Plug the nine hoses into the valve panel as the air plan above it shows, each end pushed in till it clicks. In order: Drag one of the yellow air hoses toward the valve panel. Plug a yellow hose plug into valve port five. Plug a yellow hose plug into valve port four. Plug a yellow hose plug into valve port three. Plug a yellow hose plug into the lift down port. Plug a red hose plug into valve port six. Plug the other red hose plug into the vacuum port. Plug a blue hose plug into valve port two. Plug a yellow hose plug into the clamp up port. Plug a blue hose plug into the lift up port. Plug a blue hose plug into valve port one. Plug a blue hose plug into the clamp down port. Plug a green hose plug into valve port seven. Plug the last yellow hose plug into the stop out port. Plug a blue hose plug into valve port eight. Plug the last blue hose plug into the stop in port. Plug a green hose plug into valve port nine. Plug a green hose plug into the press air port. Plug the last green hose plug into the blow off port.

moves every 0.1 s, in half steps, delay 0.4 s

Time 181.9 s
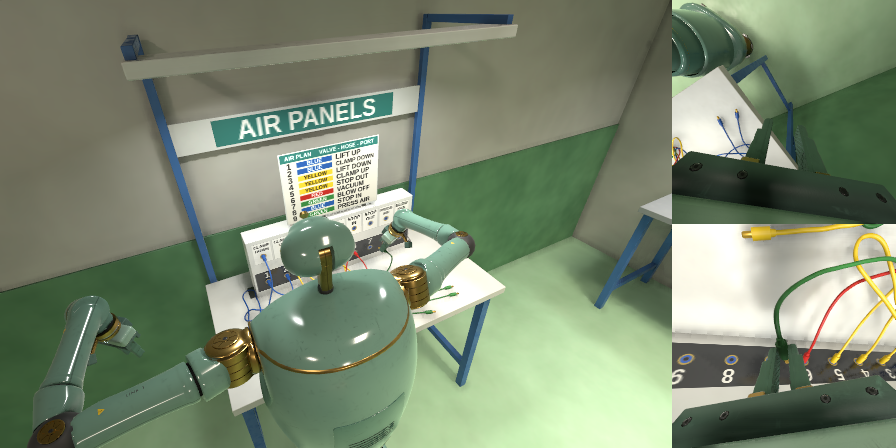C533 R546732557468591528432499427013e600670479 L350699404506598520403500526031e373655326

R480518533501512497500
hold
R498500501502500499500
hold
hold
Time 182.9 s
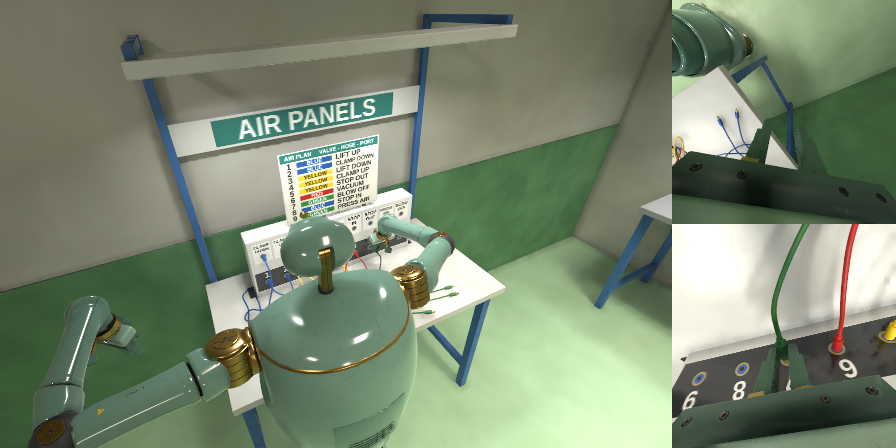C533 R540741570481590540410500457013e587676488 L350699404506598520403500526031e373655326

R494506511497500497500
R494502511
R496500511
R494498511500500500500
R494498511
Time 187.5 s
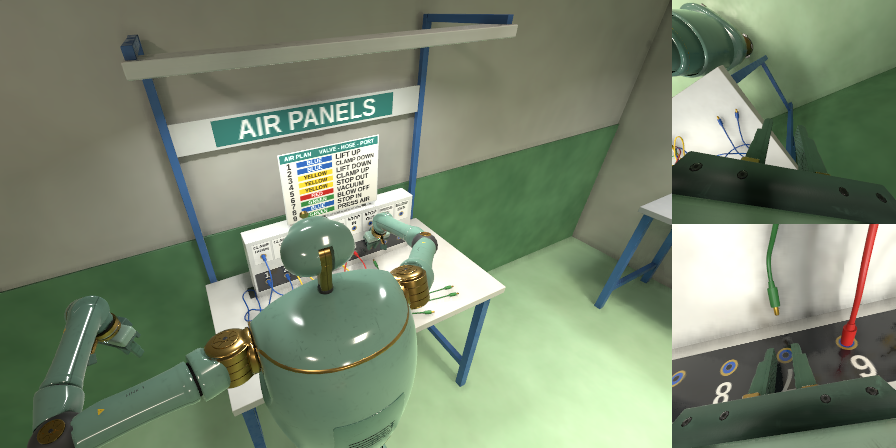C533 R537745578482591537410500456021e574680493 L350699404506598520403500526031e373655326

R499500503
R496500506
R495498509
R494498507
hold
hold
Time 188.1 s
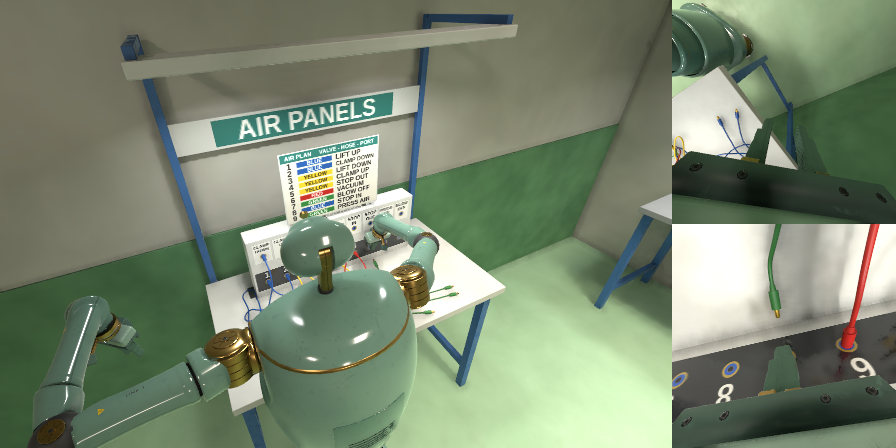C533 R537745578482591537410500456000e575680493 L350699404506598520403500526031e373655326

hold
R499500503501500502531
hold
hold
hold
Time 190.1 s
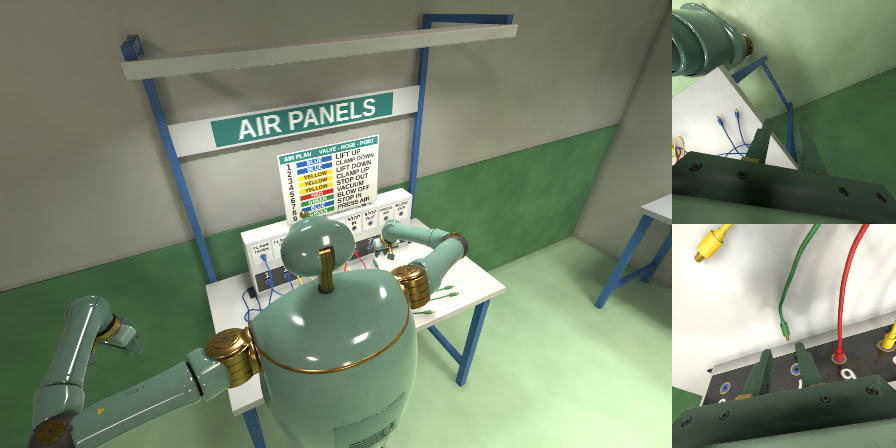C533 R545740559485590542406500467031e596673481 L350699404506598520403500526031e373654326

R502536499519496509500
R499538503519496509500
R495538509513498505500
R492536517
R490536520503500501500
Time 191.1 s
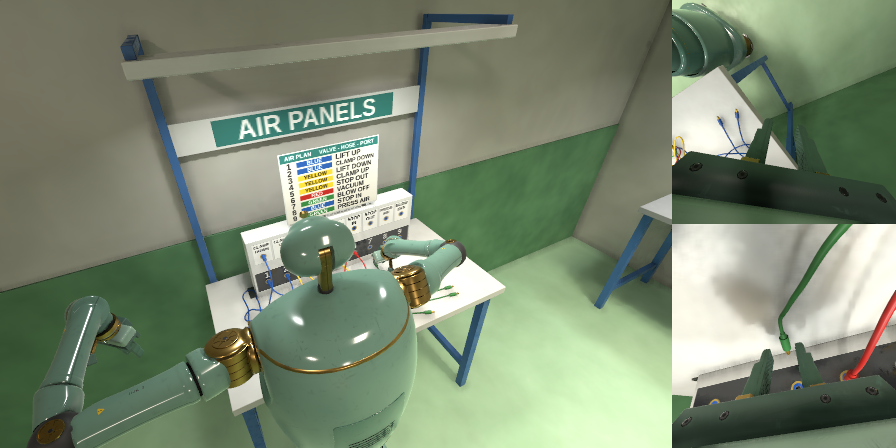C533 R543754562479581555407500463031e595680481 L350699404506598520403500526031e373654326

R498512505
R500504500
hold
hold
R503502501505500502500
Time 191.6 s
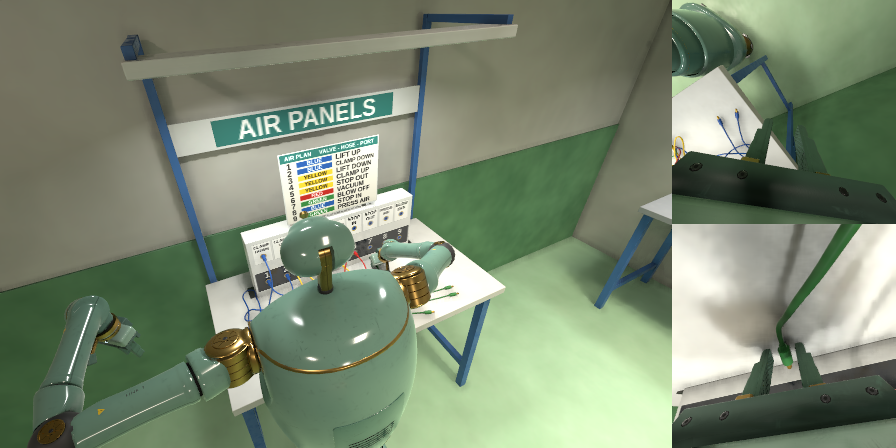C533 R541763568479581555407500463031e588684485 L350699404506598520403500526031e373655326

R503500501511500506500
hold
hold
hold
R500500500500500500469
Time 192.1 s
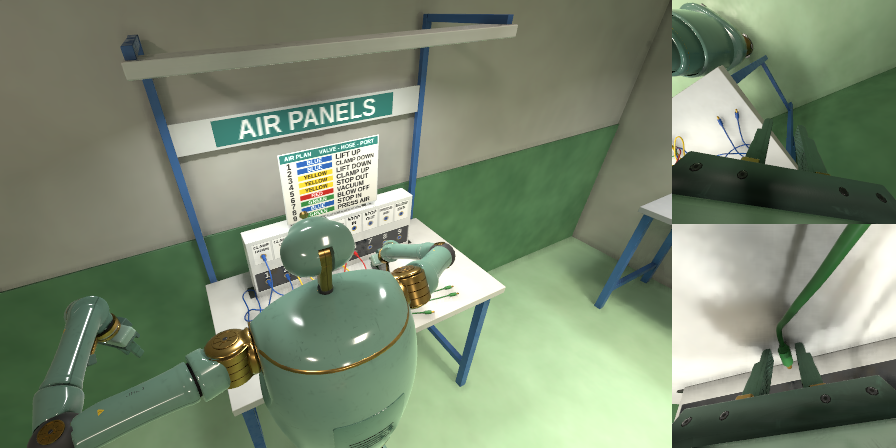C533 R541763568478579558407501463031e588685484 L350699404506598520403500526031e373655326

hold
hold
hold
R498498496
R506478480
R517454461
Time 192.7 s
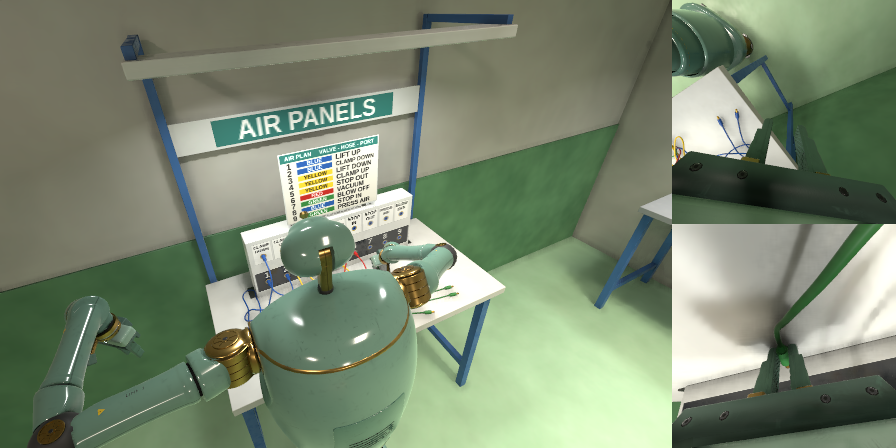C533 R541763568477577559407500463014e589685483 L350699404506598520403500526031e373655326

R523434450497498499500
R522420452495498498500
R510414482484496494500
R496418515475492489500
R484452532470490487500
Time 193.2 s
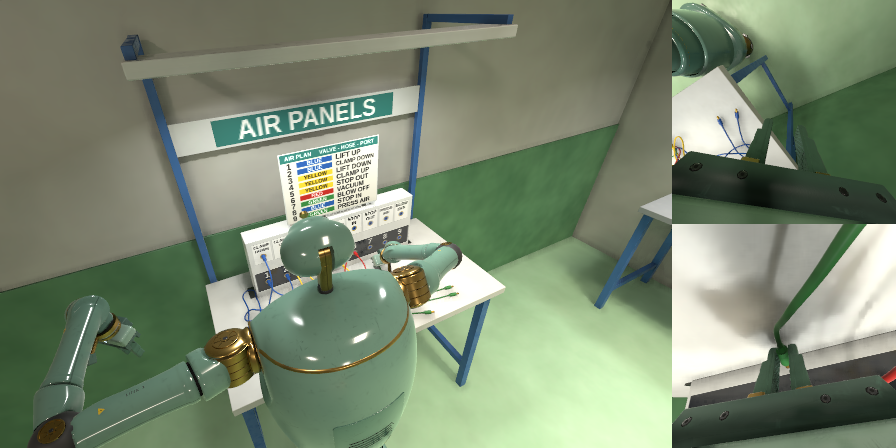C533 R543758564477577559407500463014e594682481 L350699404506598520403500526031e373655326

R479486536473492488500
R477504541483494492500
R478510543492498497500
R486508526
R497502508502500499500
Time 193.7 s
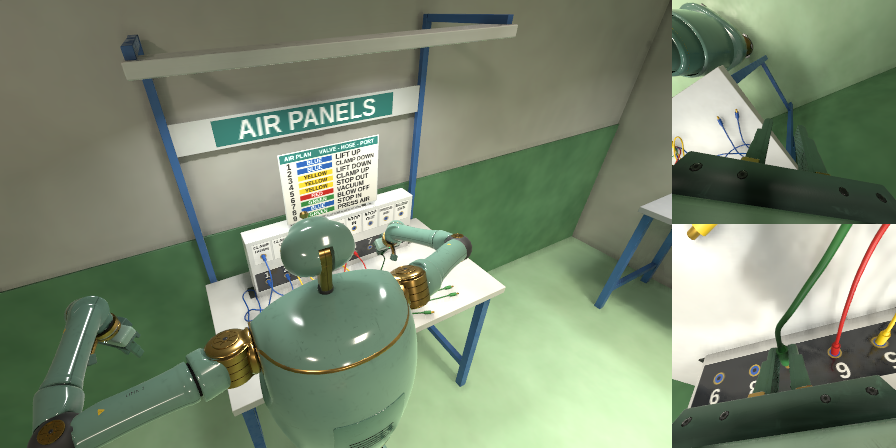C533 R545739561480585548408501460014e597673481 L350699404506598520403500526031e373655326

R502498499
hold
hold
R498512505
R498524510497498499500
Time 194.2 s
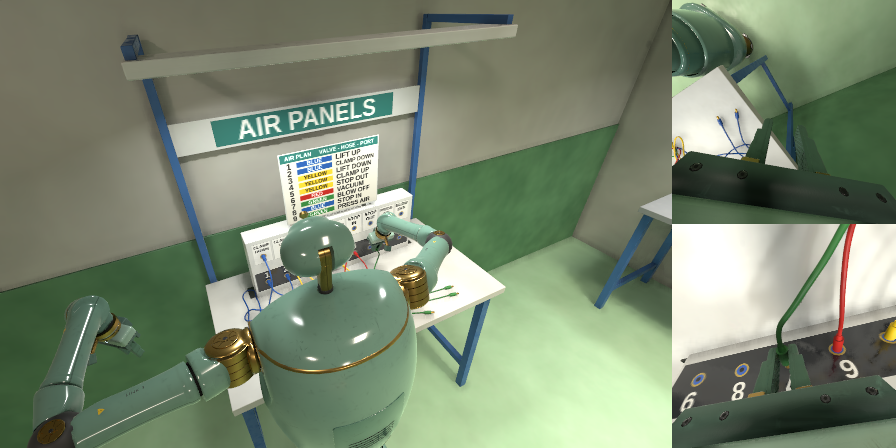C533 R540741570482591537410500457014e585676489 L350699404506598520403500526031e373655326

R496526511
R496522511
R496514511
R496506511
R494502511
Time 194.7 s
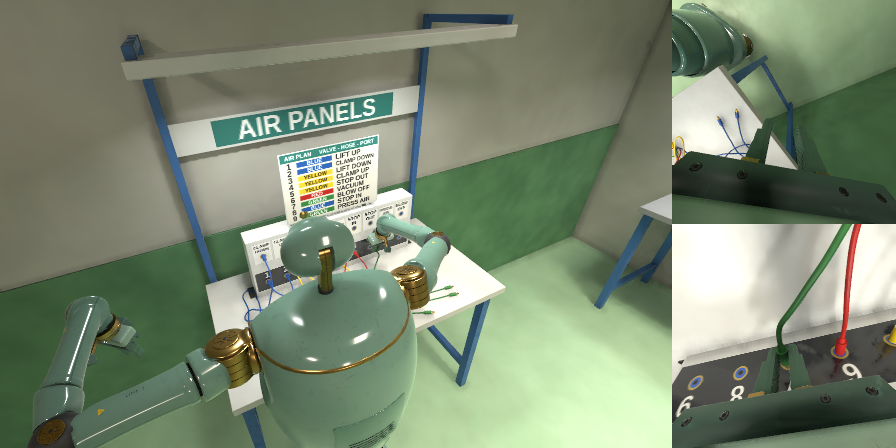C533 R540743571482592536410500456014e583677490 L350699404506598520403500526031e373655326

R494500511
R492498512
R495498513
R493498514
R492496517
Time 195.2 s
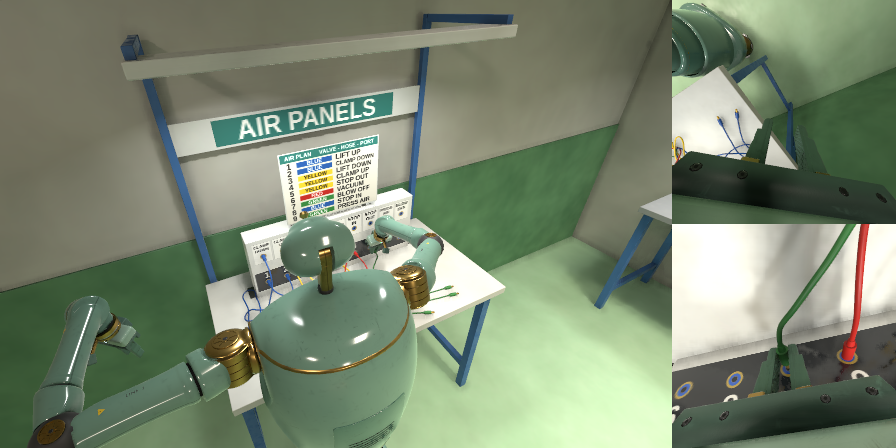C533 R538747574483592536410500456014e579679491 L350699404506598520403500526031e373655326

R490498518
R491498519
R492498517
hold
hold
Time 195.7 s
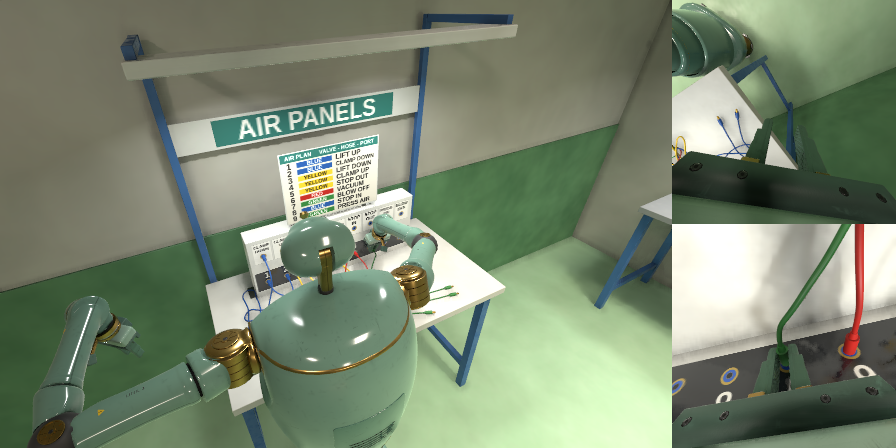C533 R537747577483592535410500456014e574680493 L350699404506598520403500526031e373655326

hold
R499498503
R503498497
hold
R501496497
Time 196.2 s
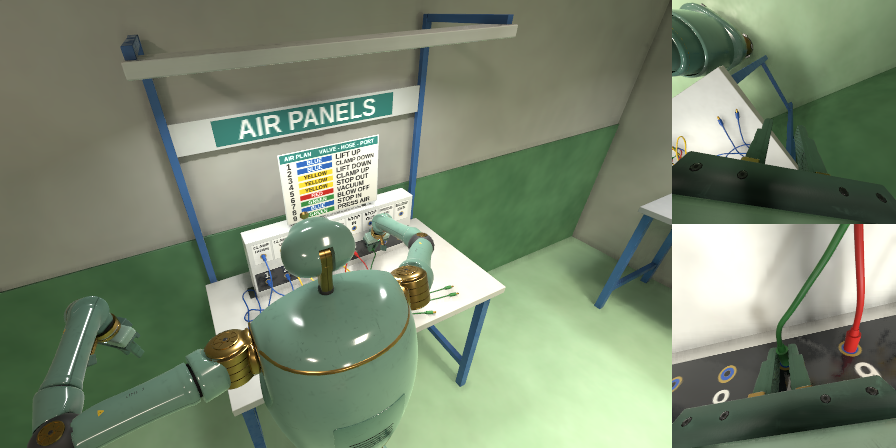C533 R536747578483592535410500456014e571681494 L350699404506598520403500526031e373655326

R501496497
hold
R501496497500498500518
hold
hold
R501500497
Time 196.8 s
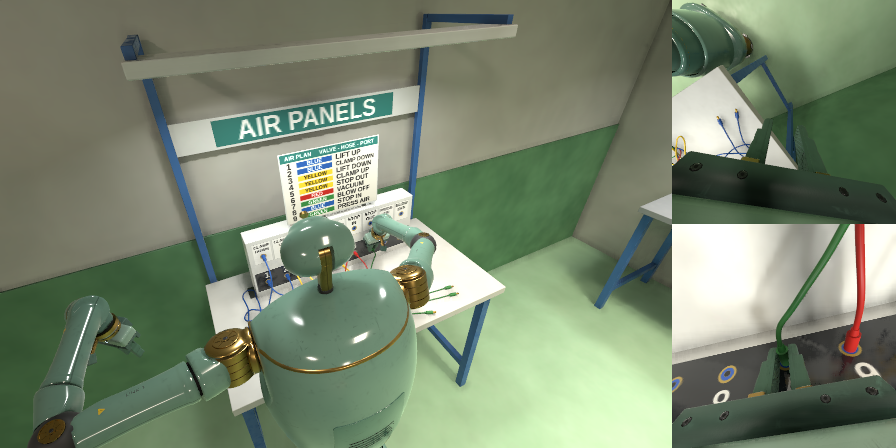C533 R536747578483592536410500456014e573680493 L350699404506598520403500526031e373655326

R501496497
R508472488500502500500e524478495
R516446473500506500500
R529446454500524500500
R539460440500542500500
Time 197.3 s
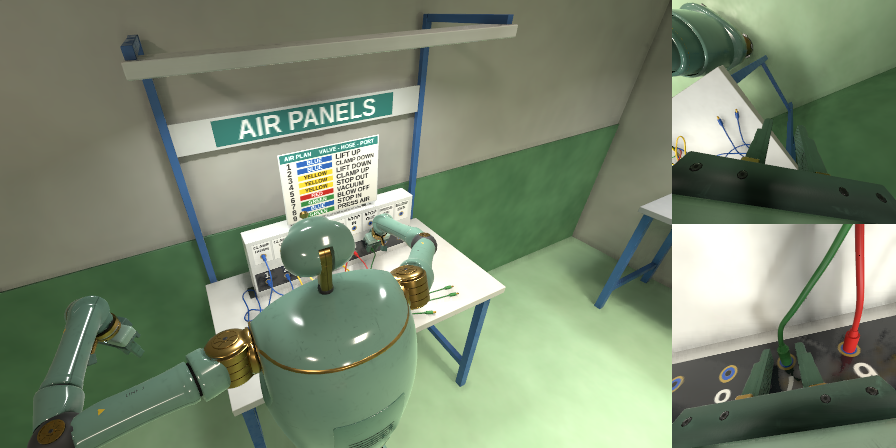C533 R537747578483592536410500456032e574680493 L350699404506598520403500526031e373655326

R542476439500552500500
R543488441500556500500
R544494442500556500500
R546496442501556497500
R547498443501556497500
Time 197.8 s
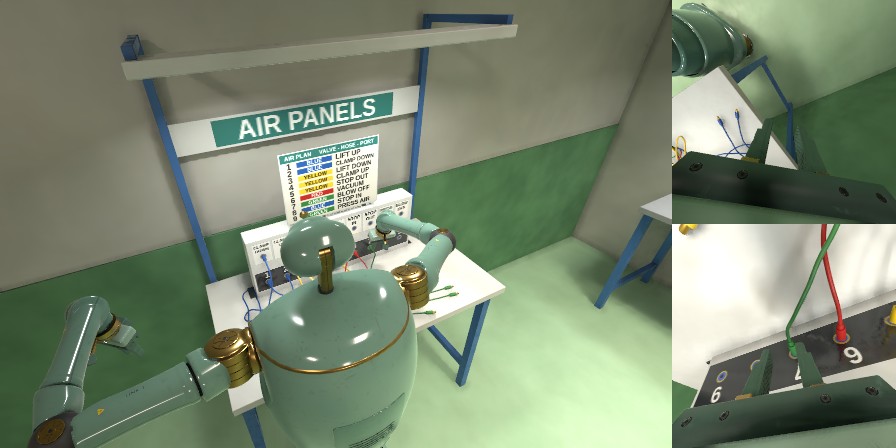C533 R543735567491591540403500477032e588673488 L350699404506598520403500526031e373654326

R546500446500556500500
R545508449499556498500
R543518449501556497500
R538528454501556497500
R534536458501554497500
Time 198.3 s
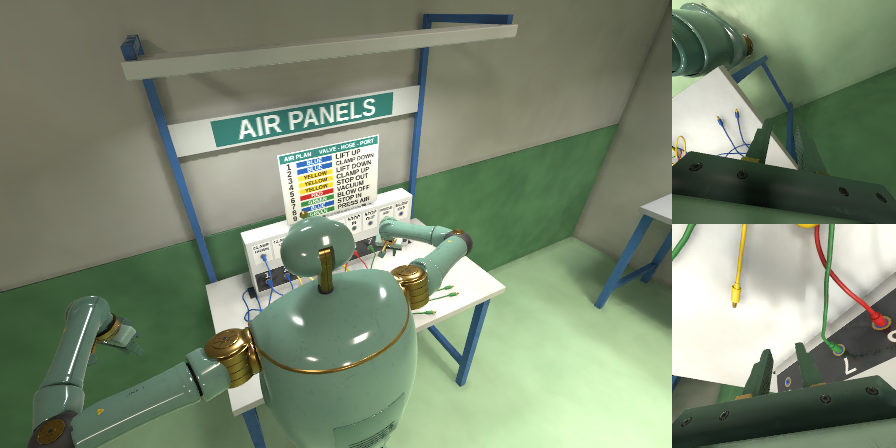C533 R555734551512591541405500530032e598669480 L350699404506598520403500526031e373654326

R526534466499544498500
R519528474499532498500
R509514487499516498500
hold
R499500498500500500500
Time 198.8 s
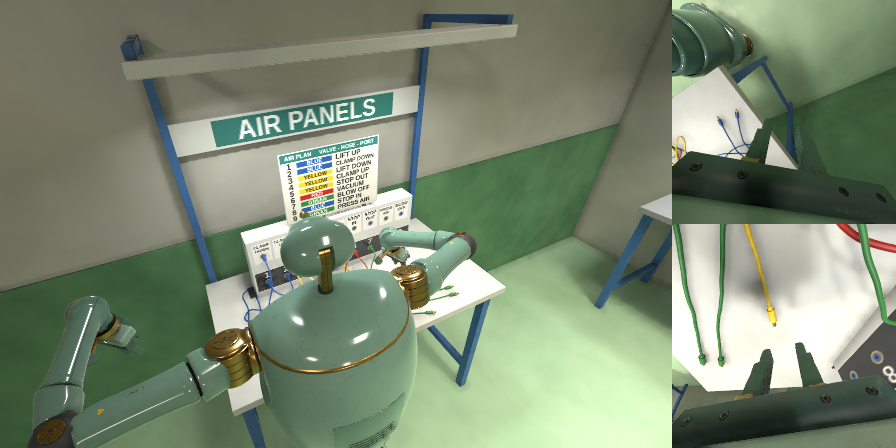C533 R565741538532590530432500573032e601670478 L350699404506598520403500526031e373654326

hold
hold
R501524502500496500500
R502548504500492500500
R502554504501490502500e492510506
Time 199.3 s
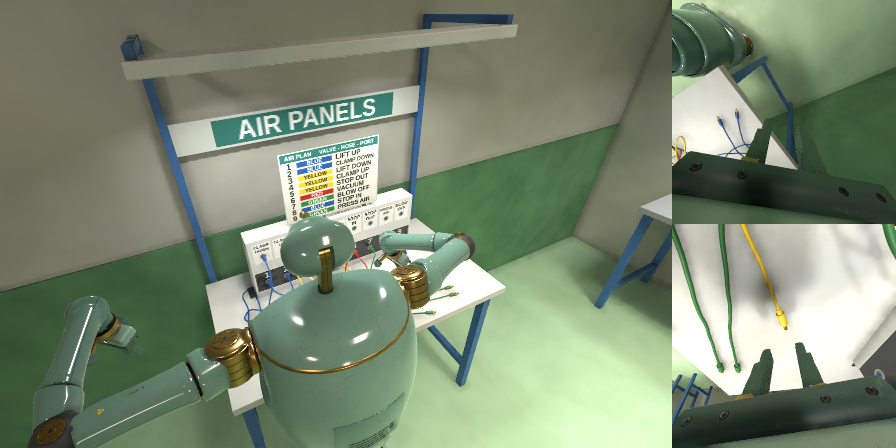C533 R567744536535590526440500580032e600671478 L350699404506598520403500526031e373654326

R502552504501492502500
R501544502500494500500
R500540500
R500534500
R499528498
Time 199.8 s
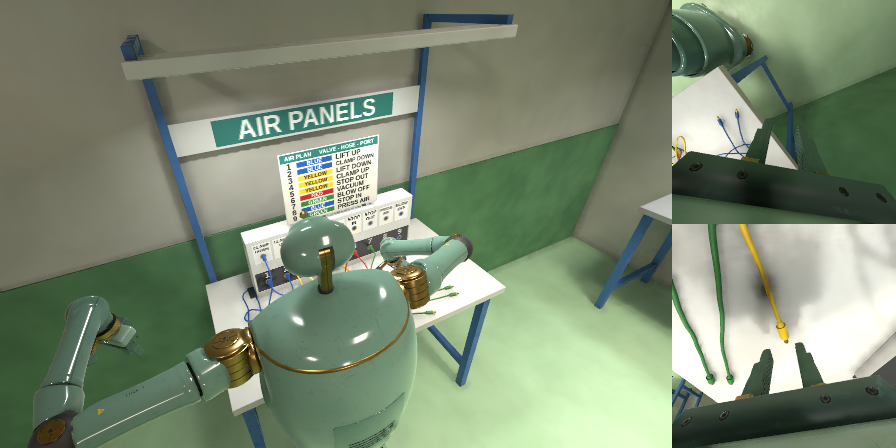C533 R567754537533590528436500577032e599673479 L350699404506598520403500526031e373655326

R502516499
hold
hold
hold
R502504499500500500469
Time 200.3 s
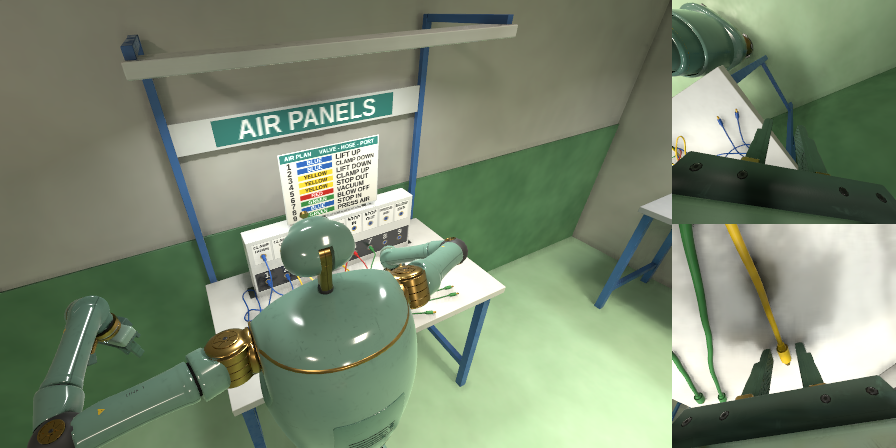C533 R567763537533590529434500575031e596677481 L350699404506598520403500526031e373655326

hold
hold
R502502499
R502486499
R502456499500498500500
R499428498500488500500
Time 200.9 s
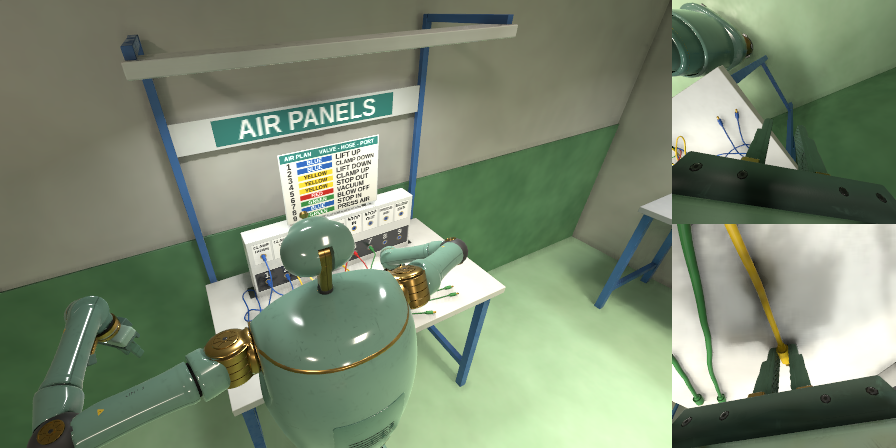C533 R567763537533590529434500575014e596677480 L350699404506598520403500526031e373655326

R497416497500474500500
R496420500498468501500
R496424500498466501500
R496428500500464500500
R493432503500464500500
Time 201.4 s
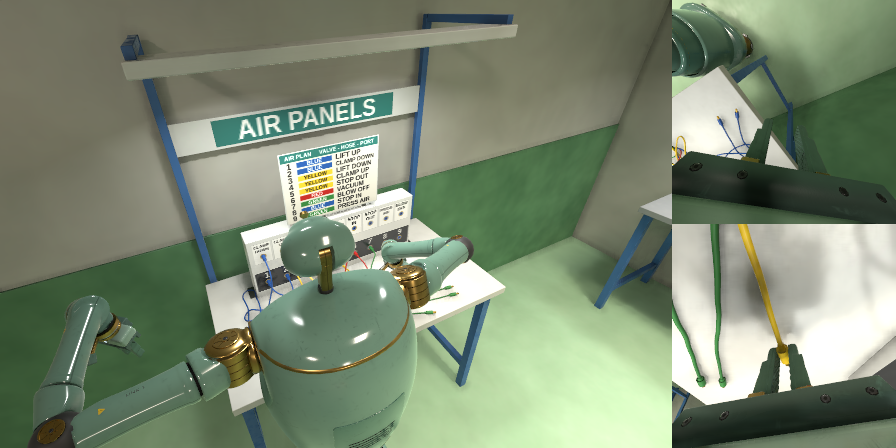C533 R567752537531590532429500570014e600674478 L350699404506598520403500526031e373655326

R489436509500464500500
R484440514500464500500
R481442520500464500500
R475444527499464503500
R471450533499464503500
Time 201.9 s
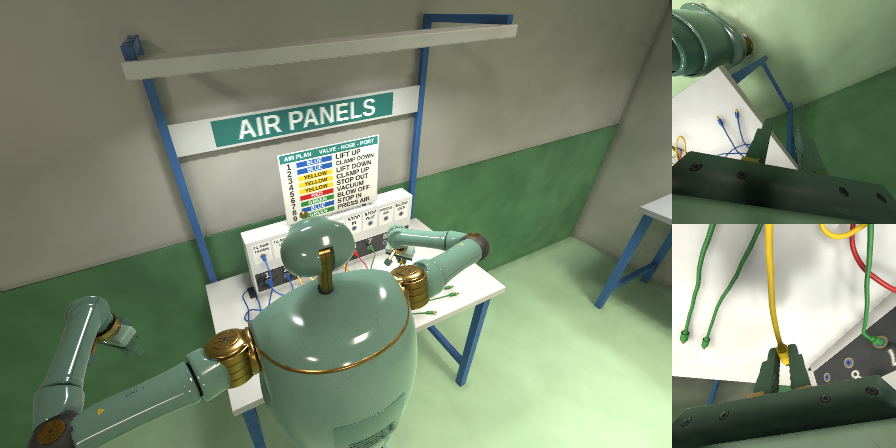C533 R565732537519590540409500542014e608666470 L350699404506598520403500526031e373655326

R467454537500464500500
R465456543500464500500
R463458544500464500500
R463464544500464500500e474492530
R462466546503464501500
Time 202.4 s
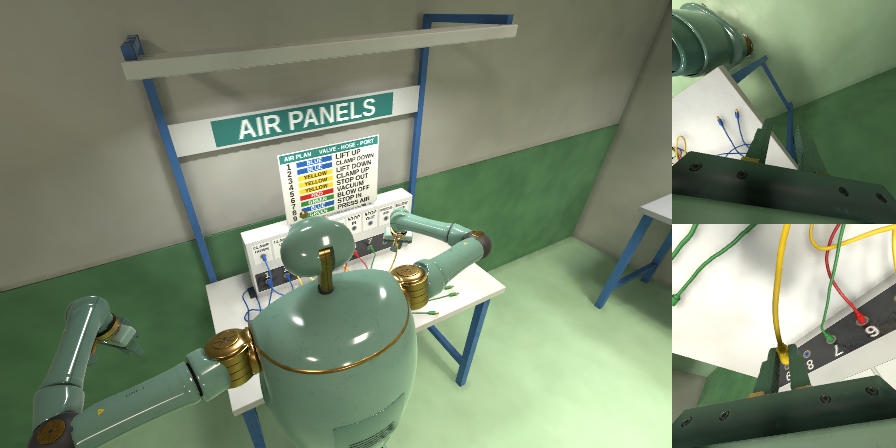C533 R559718543505590543401499512014e609663470 L350699404506598520403500526031e373655326

R462474551503464501500
R461486553501464502500
R462494555501472502500
R467498553502484499500
R478498539502494499500
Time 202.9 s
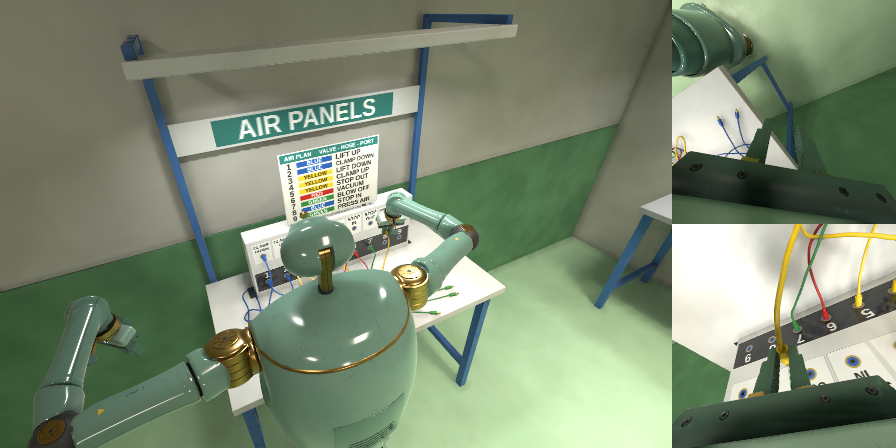C533 R549707556490590542403500477014e602662478 L350699404506598520403500526031e373655326

hold
R501498502
R502500499
hold
hold
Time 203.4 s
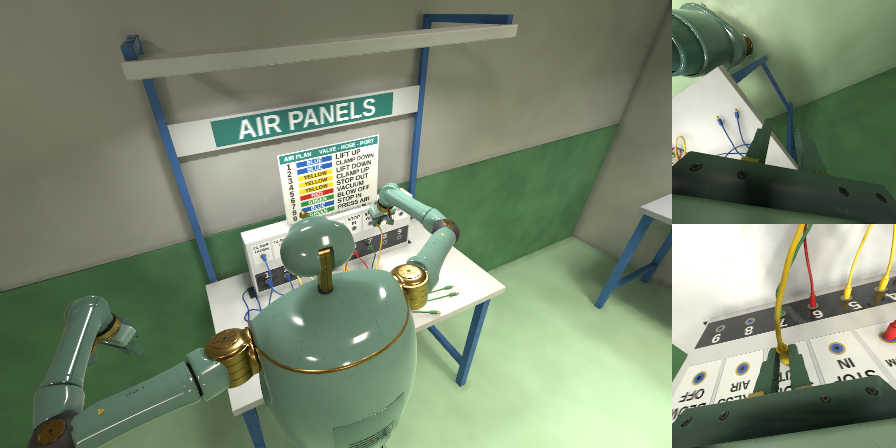C533 R540706570481590539410500457014e589663488 L350699404506598520403500526031e373655326

hold
hold
hold
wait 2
R499510503
R497522508503498501500
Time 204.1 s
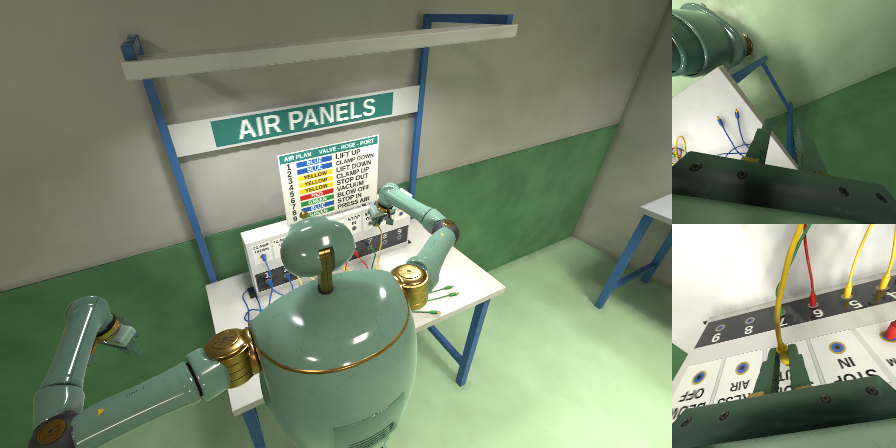C533 R540706570481590539410500457014e589663488 L350699404506598520403500526031e373655326

R495526509
R495522509503500501500
R496512511503500501500
R495504509
R495500509
R496498511
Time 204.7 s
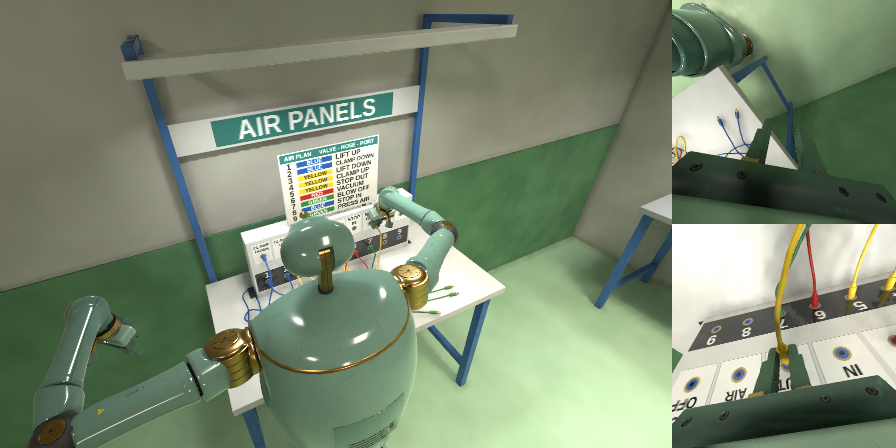C533 R539710572481589540410500456014e588665488 L350699404506598520403500526031e373655326

R494498511
R492498512
R493498514
R492498517
R492498517
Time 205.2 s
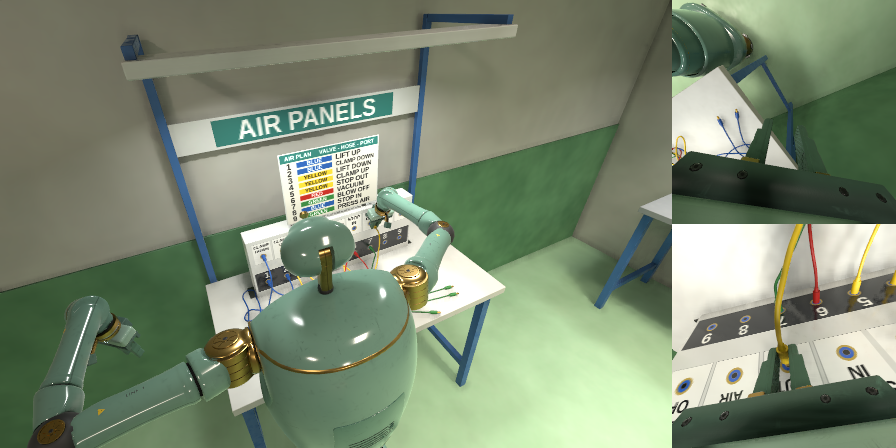C533 R538711575480589541410500456014e586666490 L350699404506598520403500526031e373655326

R491498519
hold
hold
hold
R500498504
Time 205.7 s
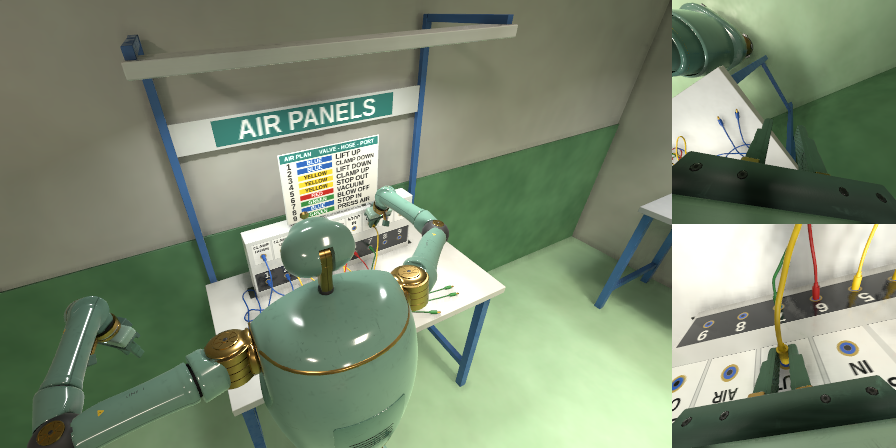C533 R537712577481590540410500456014e582666492 L350699404506598520403500526031e373655326

R503498497
R503498497
hold
hold
hold
R501498497500500500518
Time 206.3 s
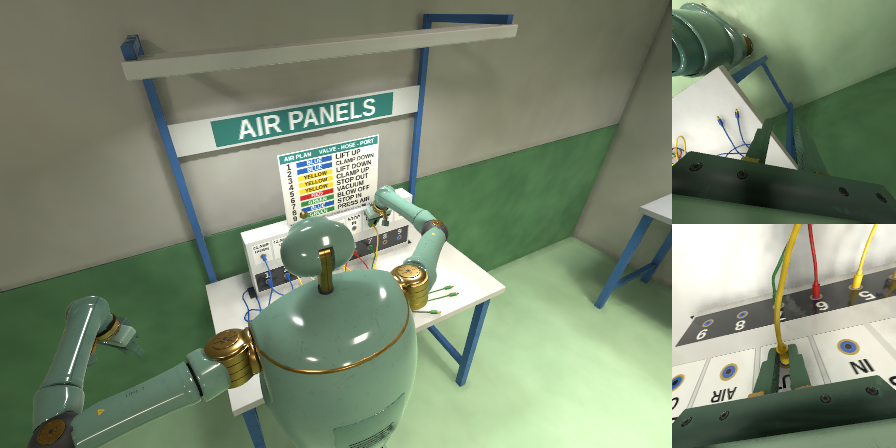C533 R536712578481589541410500456014e582666492 L350699404506598520403500526031e373655326

hold
hold
hold
R501494497 L503500501500502500500
R507472486 L512506508502512499500
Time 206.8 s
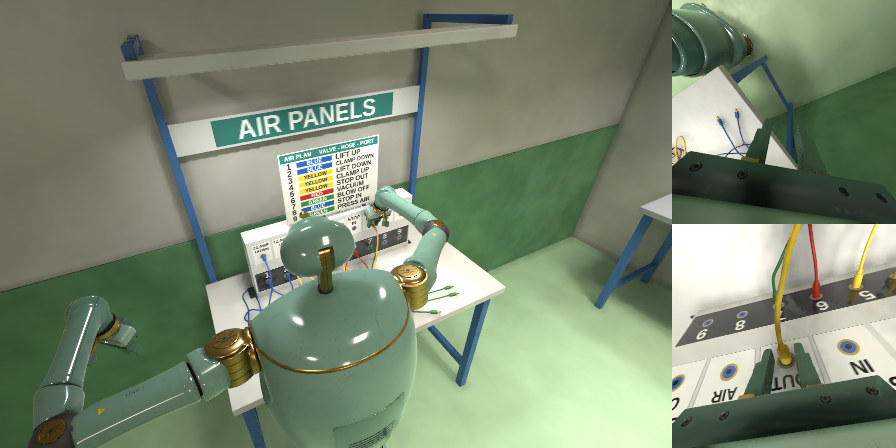C533 R536712578480589541410500457028e582666492 L350699404506598520403500526031e373655326

R517450470500498500500 L525514515502522499500
R533446447497490499500 L539522522504536498500
R545456426494480496500 L549528530505546497500
R553474414491474495500 L553530535505550497500
R556486410489472494500 L555532534505554497500
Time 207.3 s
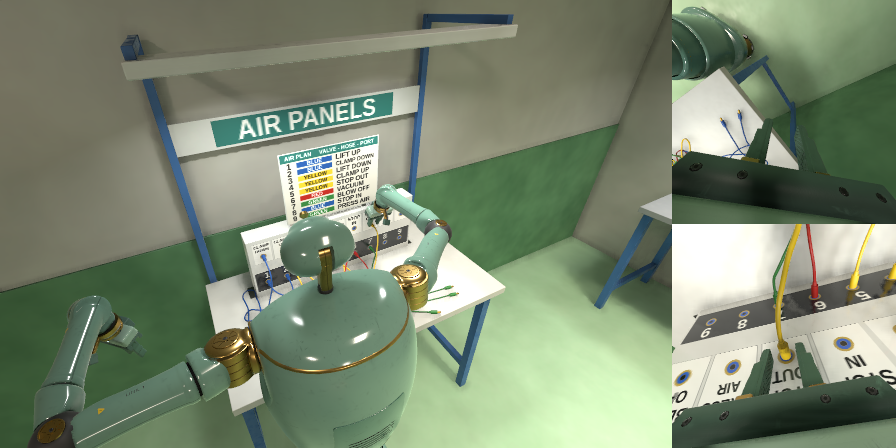C533 R538707575480589541410500456032e584665491 L352700405507598520405501532031e373655326

R557494408488470492500 L555532534505554496500
R556498406490470492500 L555530534505552496500
R556498406490470493500 L556530536505554496500
R558498407490470492500 L558532535502554495500
R558500407491470491500 L555532534502552495500
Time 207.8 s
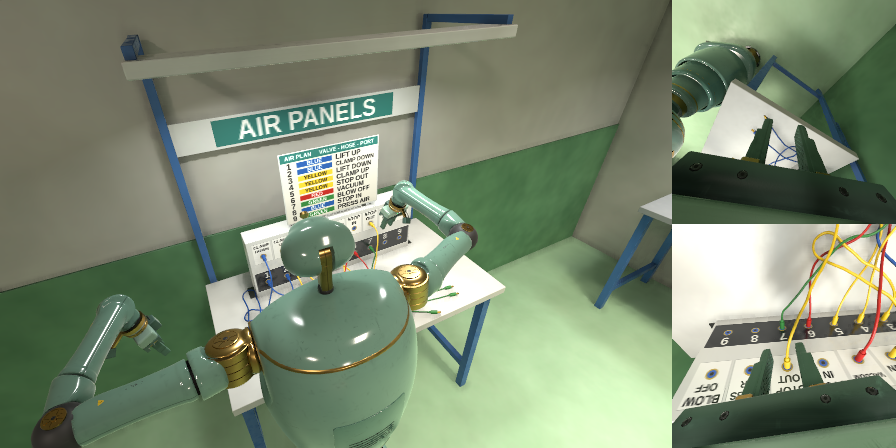C533 R549699556477592533419501441032e601662479 L364707413517597519426500567031e369657331

R557500408491470491500 L553532535502552495500
R555500409491470491500 L555532534502554495500
R550500417491472491500e529498434 L555532534502554495500
R540500433492478493500e519504450 L556532536502552495500e489522576
R527500454496486495500 L554532537499552494500
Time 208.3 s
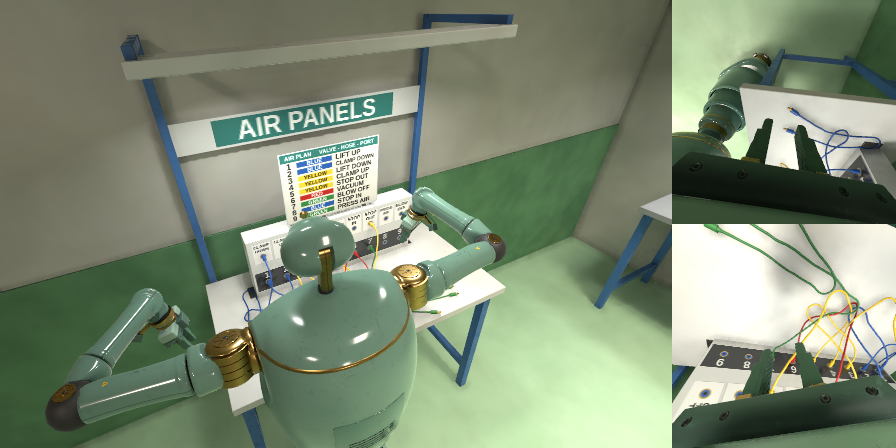C533 R566699528477596518441501419032e615659460 L382718424530595507474501597031e363662345

R515500475497492497500 L553532535499554494500
L553532535500554496500
L553532535498552496500
L553534535498552496500
L553534535498552496500
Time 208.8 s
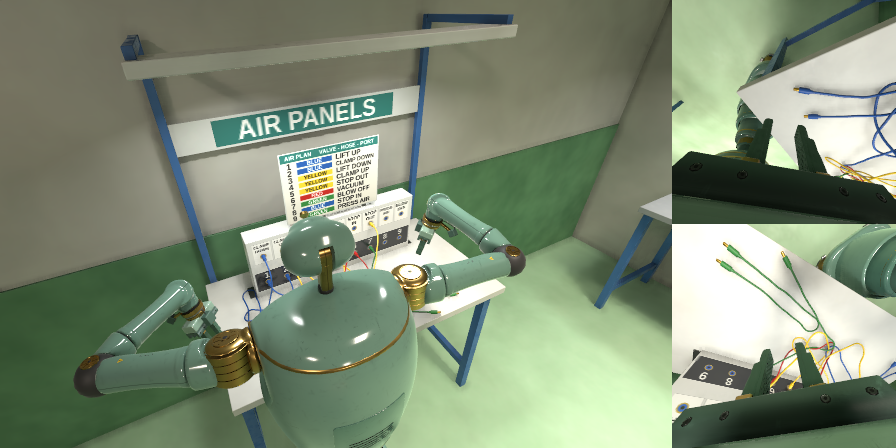C533 R576698510481598510457501409032e622658444 L398727434535593490526501596031e359669367

L553534535497554495500
L551532534497552497500
L550532532497548497500
L540526525499538498500
L528520518499530498500
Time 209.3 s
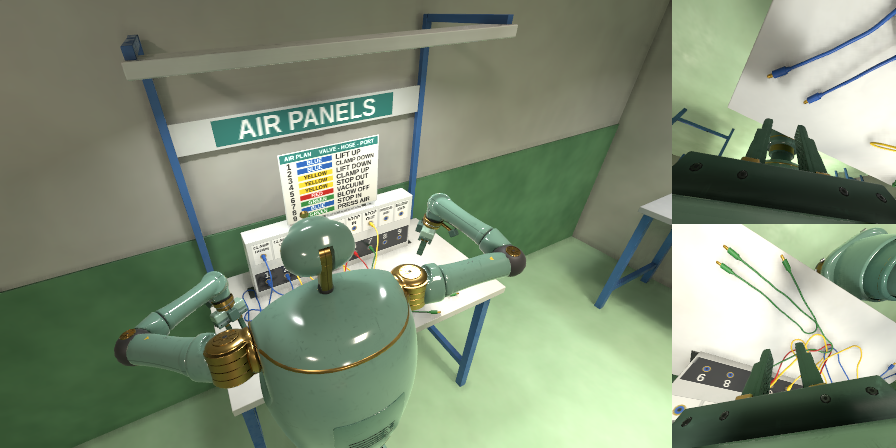C533 R576698510481598509458500409032e622658443 L413737444528591471571500570031e364678392

L515510509500516500500
hold
L500498500
hold
L500500500502500499500
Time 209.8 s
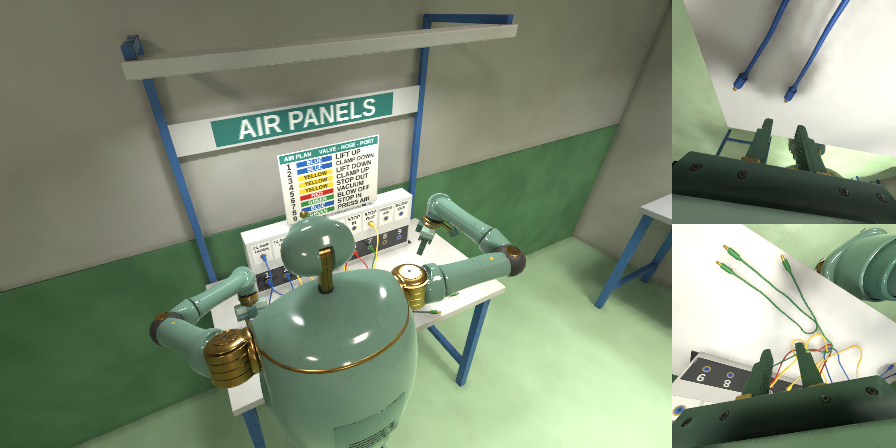C533 R576699510481598509458500409032e622658443 L424744451517590459592500539031e375685412

L498512501507504501500
L497524499513506505500
L497532499521508508500
L497536499524510509500
L497538499521510508500
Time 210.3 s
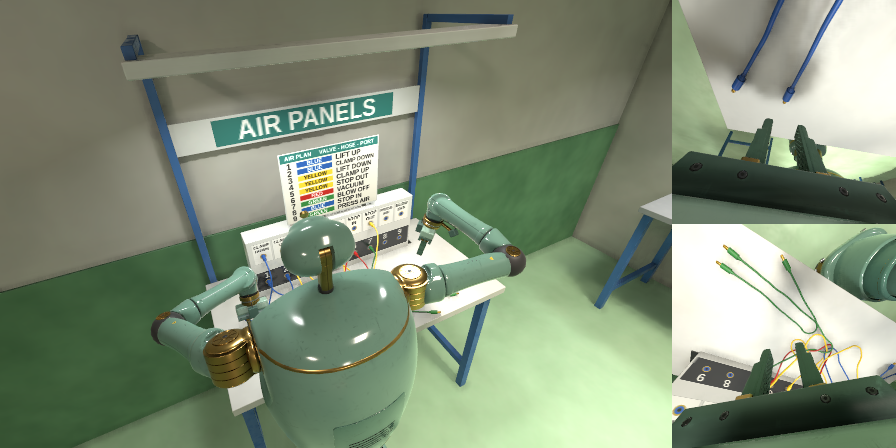C533 R576699510481598509458500409032e622658443 L424745451516590460593500538031e376685412

L498538501518508505500
L498538501512504501500
L500538500505502502500
L500536500
L500528500
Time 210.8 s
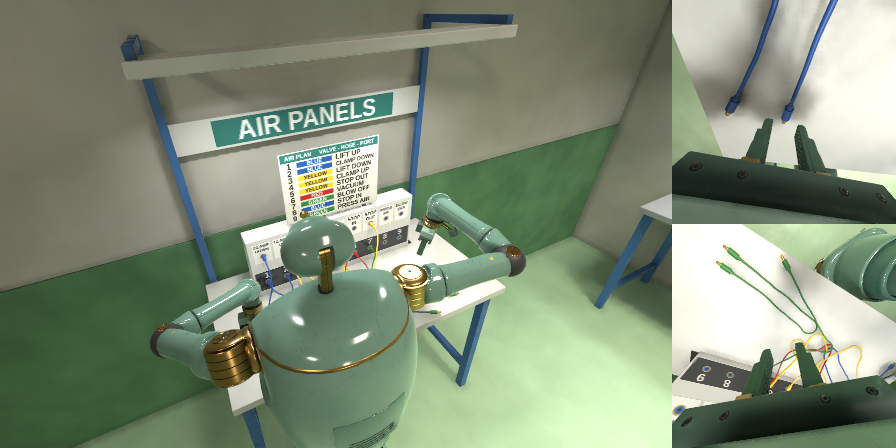C533 R576698510481598509458500409032e622658443 L424754451507597477595500530031e375692407

L499516498
hold
hold
hold
L500502500
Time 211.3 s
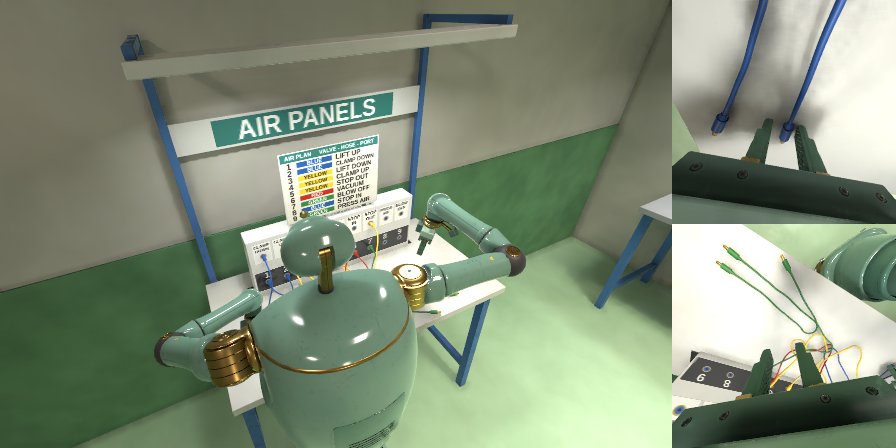C533 R576699510481598509458500409032e622658443 L423764451506598480596500528031e377698404

L500504500
hold
hold
hold
L500500500500500500469
hold
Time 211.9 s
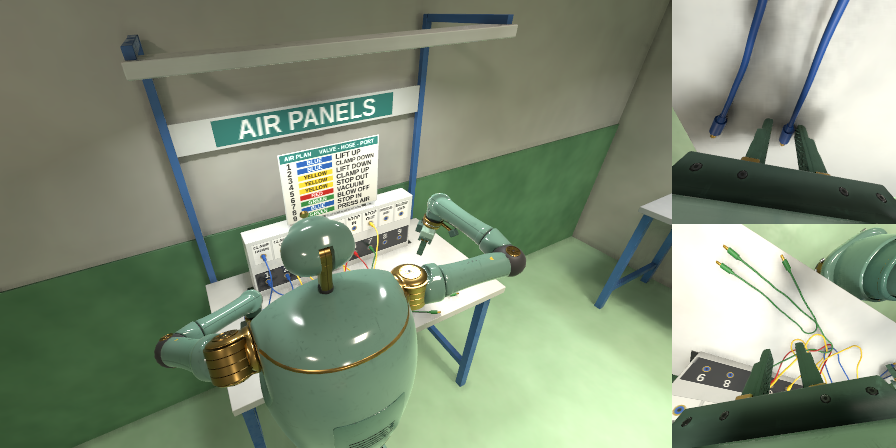C533 R576699510481598509458500409032e622658443 L423764451506598480596500529031e377698404

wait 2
L501482497
L502454495500496500500
L511436486499482498500
L523432474495462498500
L530436464492450497500
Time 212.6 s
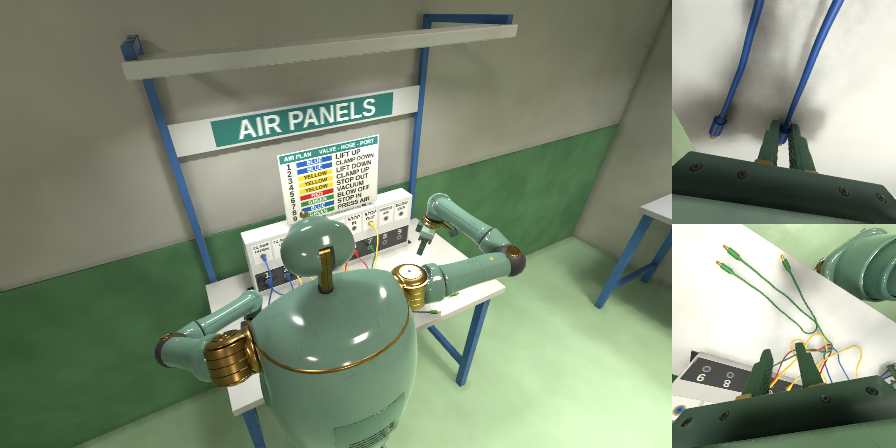C533 R576699510481598509458500409032e622658443 L423765451506598480596500528014e378699404

L533442461494448496500
L534448464494446496500
L534450469494446496500
L537452474496446495500
L540456482495446494500
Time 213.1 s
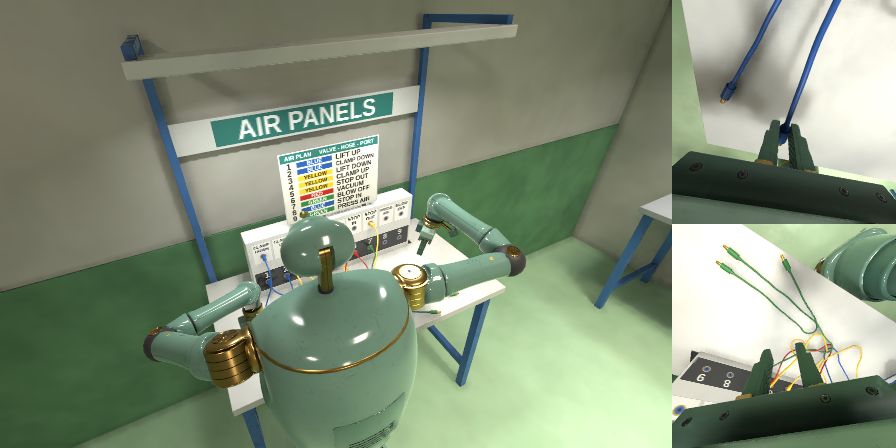C533 R576699510481598509458500409032e622658443 L428749446512597481586499551014e372690403

L541458490495446494500
L545460497497446495500
L546464505499448494500
L549466511499448494500
L550468519499446494500
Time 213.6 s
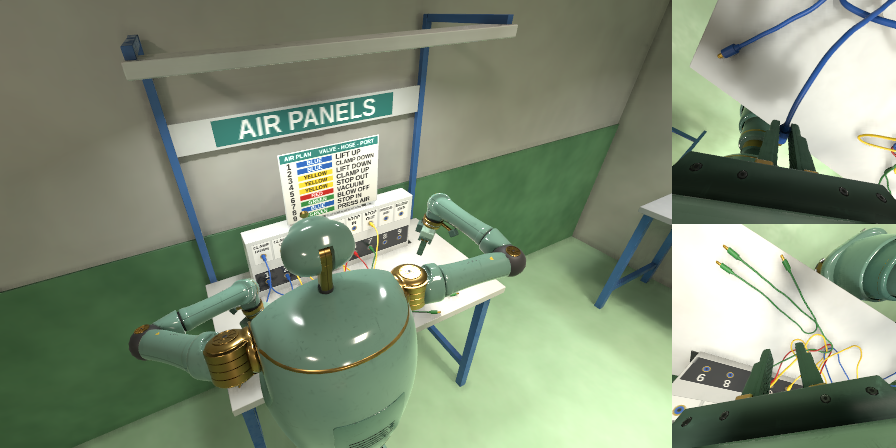C533 R576699510481598509458500409032e622658443 L436736439524596486553499585013e368682399

L553470524499446494500
L555470528502446495500
L554472530502446495500
L554472532502446495500
L554472532504446494500
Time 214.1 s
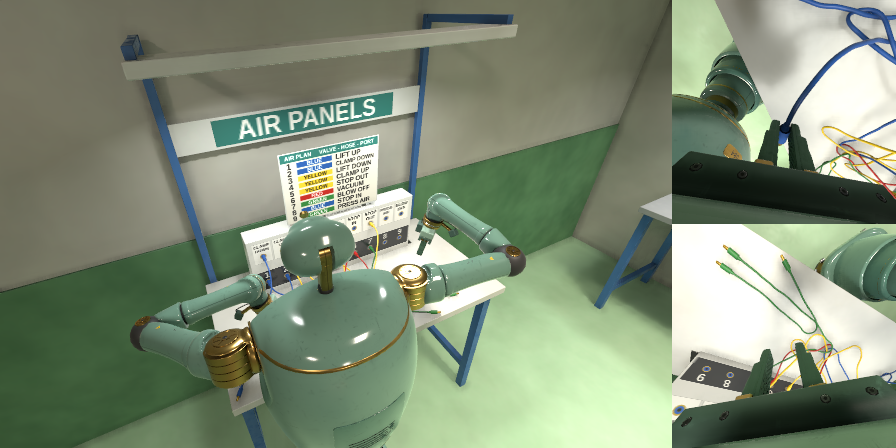C533 R576698510481598509458500409032e622658443 L451725441534594501499500600013e369678404

L554472530505448496500e546480562
L551474529505450496500
L543478526505456496500
L533484518503468497500
L519488509502482499500
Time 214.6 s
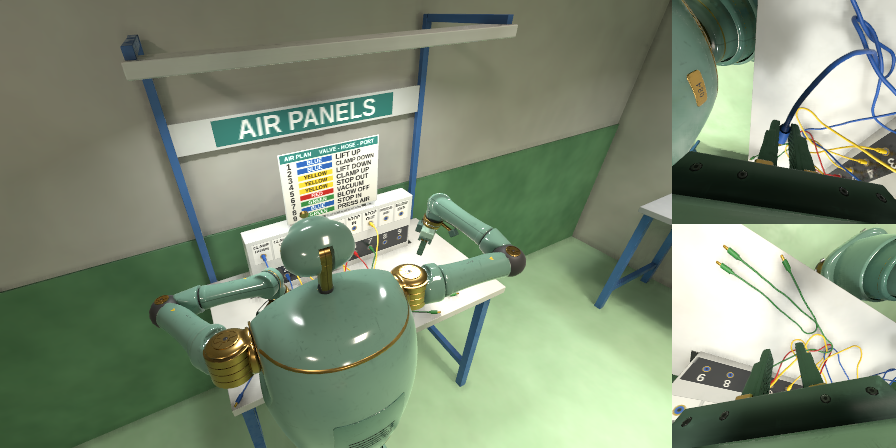C533 R576699510481598509458500409032e622658443 L466717449534592520450500586013e377673420

L506494504502492499500
hold
L499500498
hold
hold
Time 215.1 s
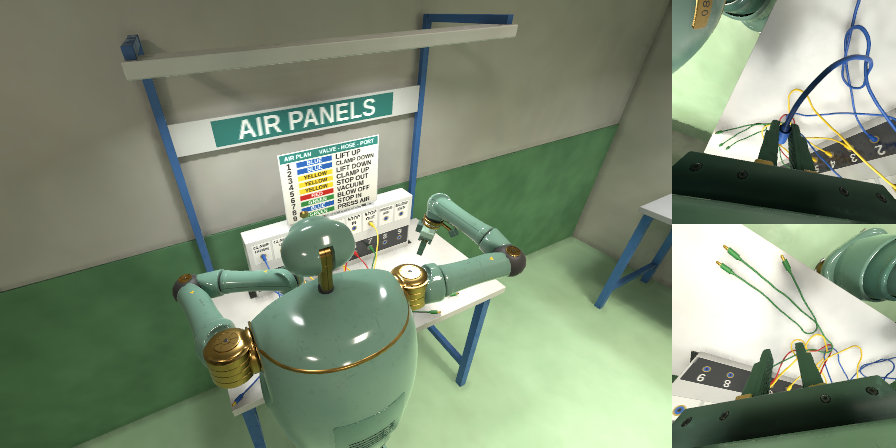C533 R576699510481598509458500409032e622658443 L477712455528590533424500565013e389666432

hold
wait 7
B500499500
B500496500
B500492500
B500488500
